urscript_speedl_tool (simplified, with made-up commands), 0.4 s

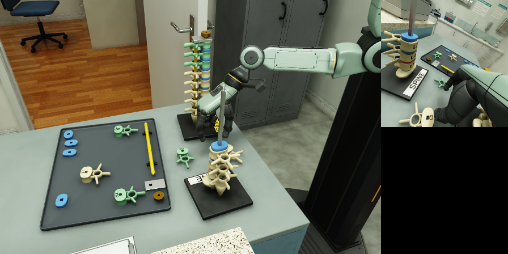R 77 605 758, 4 98 -17, -97 -1 -25, 35, tips 19 19 148, 20 93 150, 8 52 89, -13 48 79. Base. Camera 686, 0 60 80, 100 0 0

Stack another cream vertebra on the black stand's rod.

speedl(in_tool([-0.023, -0.076, -0.003, 0.11, 0.35, -0.40]), a=5)
rq_move(178)
set_thumb([0.000, 0.000, 0.000])
set_index([0.000, 0.000, 0.000])
set_middle([0.000, 0.000, 0.000])
set_ring([0.000, 0.000, 0.000])
set_base([0.000, 0.000, 0.000])
